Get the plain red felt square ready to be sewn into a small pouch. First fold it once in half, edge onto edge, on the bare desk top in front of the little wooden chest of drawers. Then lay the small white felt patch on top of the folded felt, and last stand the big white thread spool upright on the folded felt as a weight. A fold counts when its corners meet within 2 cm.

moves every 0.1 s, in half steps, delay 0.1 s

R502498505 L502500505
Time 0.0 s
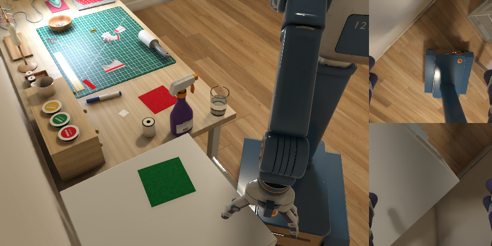C546 R538668338500600500597500477126t500425646i512574647m488574647e556567410 L654620339500600500403500523126t500575645i512426647m488426647e673532419

R501492503 L502492505
R501480503e495536476 L501480503e489510456
R500464504e495518478 L499466502e487492455
R501454507e495508478 L500454504e489482456
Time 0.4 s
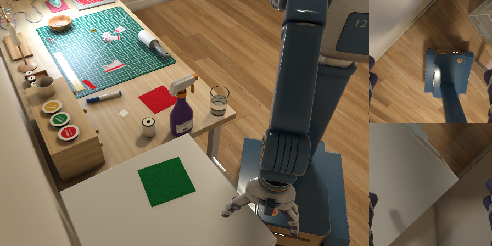C546 R538665337500600500597500477126t500425646i512574647m488574647e556566411 L654617339500600500403500523126t500575645i512426647m488426647e673531419

R501444507e496504480 L501444507e490480458
R502444505e495504478 L502444505e490482458
R502454505e495510476 L500452504e489484456
R502460505e494514475 L500460504e488486453
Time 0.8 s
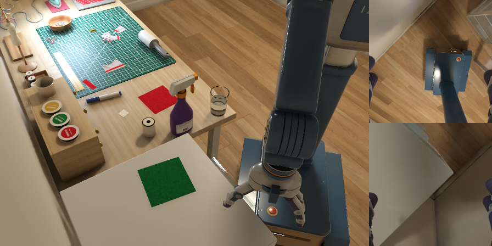C546 R538654338500600500597500477126t500425646i512574647m488574647e556556411 L654606339500600500403500523126t500575645i512426647m488426647e673521419

R500458504e494512475 L501458503e490486454
R500454504e494510475 L501456503e490484454
R501460507e494512475 L502458505e488484453
R503472508e494522473 L501472507e487490450
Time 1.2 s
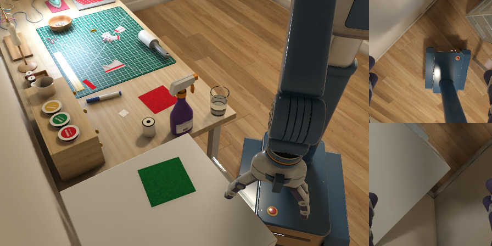C546 R538646337500600500597500477126t500425646i512574647m488574647e556546411 L654597339500600500403500523126t500575645i512426647m488426647e673512419

L500486504e487506450
L501496503
R500498504
hold
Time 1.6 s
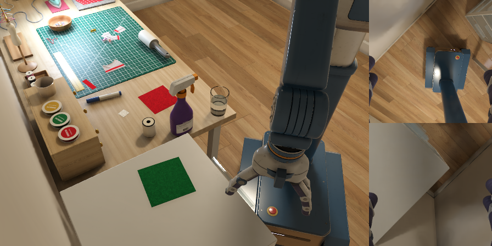C546 R538644337500600500597500477126t500425646i512574647m488574647e556542411 L654595339500600501403500523126t500575645i512426647m488426647e673507419

hold
R498496519499512502500
R492496532498524504500
R487494538498530504500
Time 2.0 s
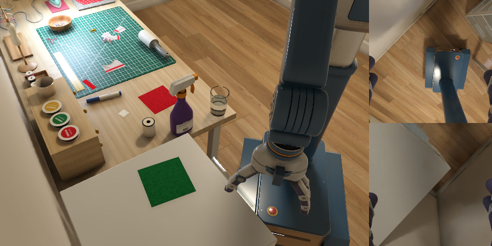C546 R538643340499600500595501469126t500425646i512574647m488574647e555539412 L654595339500600501403500523126t500575645i512426647m488426647e673507419

R486494542498534504500
R485494544500536504500
R485494544500536504500
R485494544500536504500
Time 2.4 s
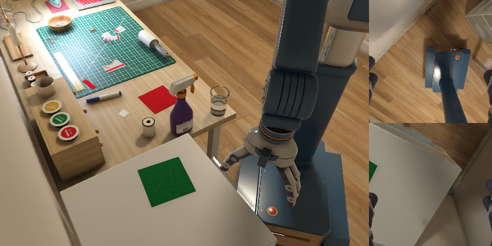C546 R534643348496600500583503445126t500425646i512574647m488574647e553533417 L654595339500600501403500523126t500575645i512426647m488426647e673507419

R485494544500536504500
R485496544500536504500
R485496544500536504500
R485494544500538504500
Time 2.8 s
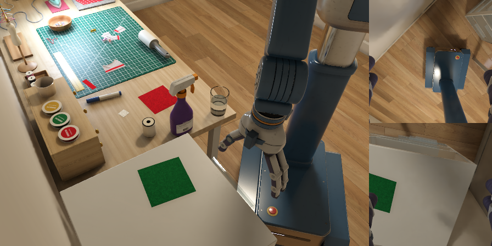C546 R531642356494600501568505427126t500425646i512574647m488574647e551530420 L654595339500600501403500523126t500575645i512426647m488426647e673507419

R484494545500538504500
R483494543499536506500
R483494543499536506500
R485494544500536504500
